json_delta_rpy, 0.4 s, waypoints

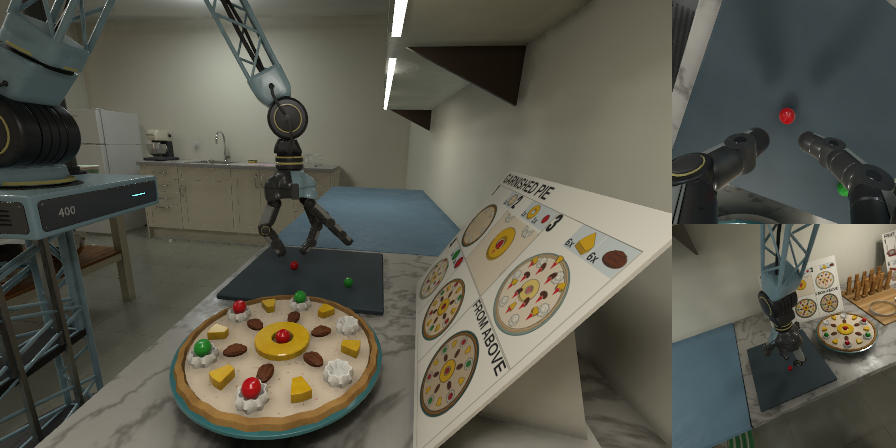R 591 56 74, 3 0 -100, 94 34 3, 28, tips 0 -27 176, 30 124 157, 0 25 178, -30 125 157. Camera 714 -603 305, -4 97 -25, 100 5 3

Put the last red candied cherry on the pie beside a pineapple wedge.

{"arm": {"position": {"x": -1.1, "y": 12.8, "z": -10.0}, "rotation": {"roll": 0.3, "pitch": -0.1, "yaw": 0.1}, "thumb": {"thumb_x": 0.0, "thumb_y": -0.1, "thumb_z": -0.1}, "index": {"index_x": 0.0, "index_y": -0.5, "index_z": 0.3}, "middle": {"middle_x": 0.0, "middle_y": 0.1, "middle_z": -0.1}, "ring": {"ring_x": 0.0, "ring_y": -0.8, "ring_z": 0.7}}}
